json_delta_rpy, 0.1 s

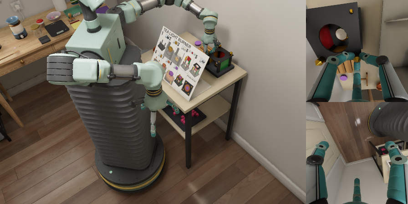R 389 -346 391, 0 0 -100, 0 100 0, 142, tips 0 -82 147, 71 41 147, -71 41 147. L 536 412 129, 0 0 -100, -33 -94 0, 13, tips 0 15 146, 13 -8 146, -12 -7 146. Base. Camera 598 -975 1235, -22 63 -75, 97 22 -10

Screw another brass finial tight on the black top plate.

{"left": {"rotation": {"roll": -0.1, "pitch": -0.1, "yaw": -3.6}, "grip": 0.00}}
